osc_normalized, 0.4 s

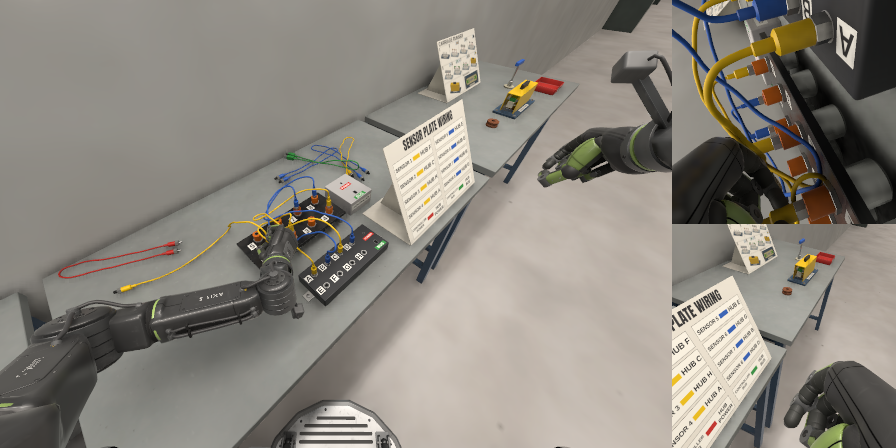R 467 -362 340, 29 37 -88, 77 -63 -1, 11, tips 17 29 106, 17 65 108, 6 44 74, -10 40 66, -22 39 60. L 513 179 90, 56 72 -40, -79 61 -2, 0, tips 14 -36 106, 18 -58 109, 6 -45 63, -10 -43 56, -22 -42 51. Base. Head 0 48. Camera 99 -3 620, 67 0 -74, 0 -100 0

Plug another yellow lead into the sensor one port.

[0.006, 0.002, -0.002, 0.000, 0.000, 0.000, 0.78, 0.000, 0.000, 0.000, 0.000, 0.000, 0.000, 0.000, 0.000, 0.000, 0.000, 0.000, 0.000, 0.000, 0.000, 0.000, 0.009, 0.001, 0.024, 0.000, 0.000, 0.000, 0.79, -0.018, 0.190, 0.094, -0.041, -0.193, 0.100, -0.004, 0.008, 0.042, 0.001, 0.016, 0.046, 0.005, 0.018, 0.054, 0.000, 0.000, 0.000, 0.000, 0.000]
